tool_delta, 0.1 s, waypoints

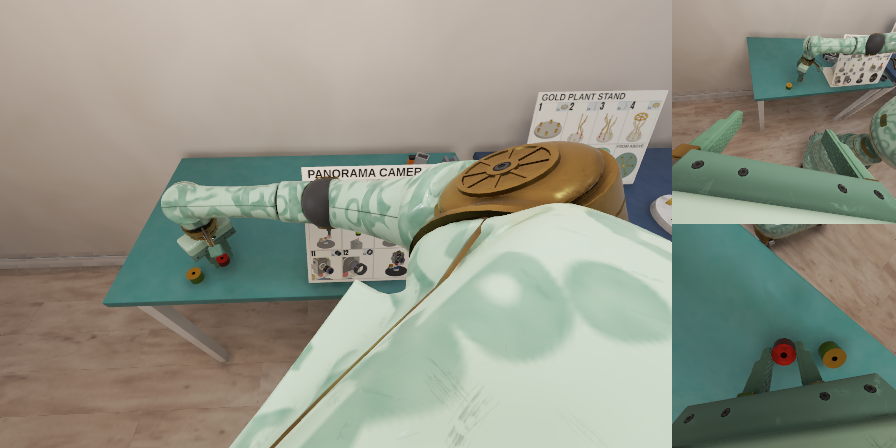R -297 582 365, 0 100 0, -63 1 -78, 31. L -542 210 -70, 24 65 72, 94 2 -33, 110. Base. Head -54 50. Camera 634, 0 77 64, 100 0 0

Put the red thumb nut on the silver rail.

R509470435497504493490 L500500501500500500500 B500500500 E502500
